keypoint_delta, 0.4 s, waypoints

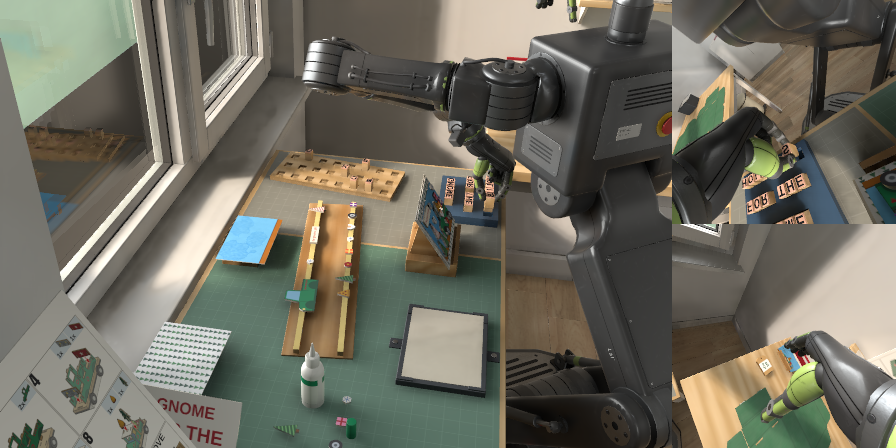R 517 489 1667, 0 100 0, -39 0 92, 96, tips 15 -12 123, 21 106 124, 4 106 125, -13 107 122, -28 104 102. L 339 786 1321, -1 100 1, -98 -1 20, 6, tips 15 -32 124, 16 -60 125, 7 -45 63, -10 -43 56, -22 -42 51. Base. Camera 853, 0 55 84, 100 -1 0

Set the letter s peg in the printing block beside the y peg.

R499500500501500500501500500 L499522500507500499497500501t501489497i502511496m500500500r500500500l501501501 B500500500
